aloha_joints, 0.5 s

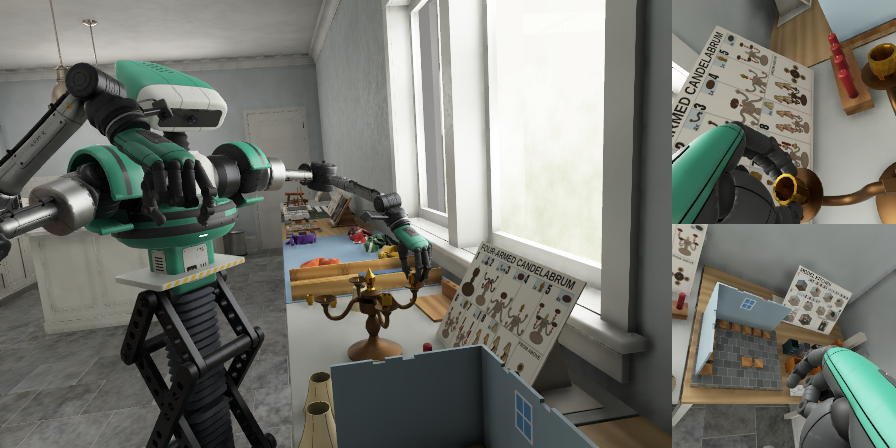R joints 47 70 -10 115 77 -95 20, 436 -335 463, -1 0 -100, 98 18 -1, 40, tips 15 9 117, 15 85 118, 6 43 74, -10 40 66, -22 39 59. L joints 68 76 -81 102 78 -40 6, 499 330 197, 0 0 -100, -93 38 0, 22, tips 14 -28 125, 24 -65 126, 7 -65 127, -10 -41 66, -21 -39 59. Torso joints 361. Base. Camera 957 -727 538, -54 82 -16, 84 54 -8
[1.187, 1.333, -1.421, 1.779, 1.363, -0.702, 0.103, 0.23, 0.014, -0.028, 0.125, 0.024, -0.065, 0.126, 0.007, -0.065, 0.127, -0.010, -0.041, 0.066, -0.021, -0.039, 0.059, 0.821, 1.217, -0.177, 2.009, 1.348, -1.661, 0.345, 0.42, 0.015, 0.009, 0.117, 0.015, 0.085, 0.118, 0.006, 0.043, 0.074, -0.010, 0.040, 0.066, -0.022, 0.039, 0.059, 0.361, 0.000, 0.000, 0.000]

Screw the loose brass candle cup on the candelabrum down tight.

[1.184, 1.335, -1.421, 1.792, 1.312, -0.704, 0.175, 0.06, 0.019, -0.058, 0.113, 0.022, -0.052, 0.121, 0.006, -0.051, 0.119, -0.010, -0.041, 0.061, -0.020, -0.039, 0.055, 0.820, 1.217, -0.177, 2.008, 1.348, -1.660, 0.344, 0.42, 0.015, 0.009, 0.117, 0.015, 0.084, 0.118, 0.006, 0.044, 0.073, -0.010, 0.040, 0.066, -0.021, 0.039, 0.059, 0.361, 0.000, 0.000, 0.000]
